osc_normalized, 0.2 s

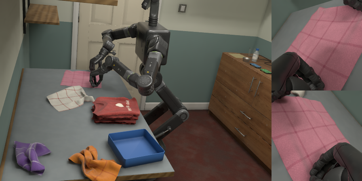R 369 -78 15, 0 1 -100, 90 44 0, 0, tips 16 42 122, 21 54 124, 4 56 124, -12 52 122, -28 53 109. L 391 147 14, 1 0 -100, -83 56 -1, 0, tips 14 -39 122, 20 -48 125, 4 -47 124, -13 -47 122, -28 -49 109. Base. Camera 636 1921 784, -26 -88 -40, -96 23 13

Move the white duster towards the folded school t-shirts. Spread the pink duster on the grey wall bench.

[0.001, 0.003, 0.012, 0.000, 0.000, 0.000, 0.99, 0.000, 0.000, 0.000, 0.000, 0.000, 0.000, 0.000, 0.000, 0.000, 0.000, 0.000, 0.000, 0.000, 0.000, 0.000, 0.002, 0.001, 0.036, -0.003, 0.007, 0.007, 1.00, 0.000, 0.000, 0.000, 0.000, 0.000, 0.000, 0.000, 0.000, 0.000, 0.000, 0.000, 0.000, 0.000, 0.000, 0.000, 0.000, 0.000, 0.000]
